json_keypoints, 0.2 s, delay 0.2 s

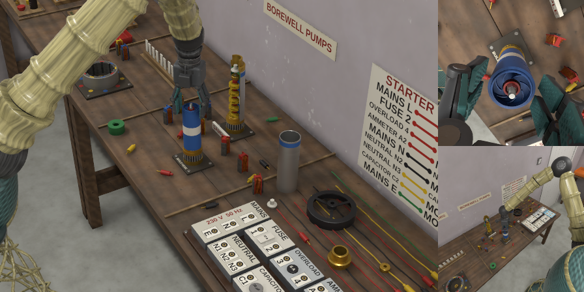R 673 -195 198, 0 0 -100, 50 -86 0, 65. Base. Camera -387 -1409 1248, 56 58 -59, 72 -70 -1
{"arm": {"points": [673.3, -195.5, 317.6, 651.4, -158.5, 197.7, 694.4, -232.2, 197.5]}, "base": [0.0, 0.0, 0.000]}

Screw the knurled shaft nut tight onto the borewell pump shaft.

{"arm": {"points": [674.1, -196.3, 334.9, 652.3, -159.2, 215.0, 695.2, -233.1, 214.8]}, "base": [0.1, 0.0, 0.000]}
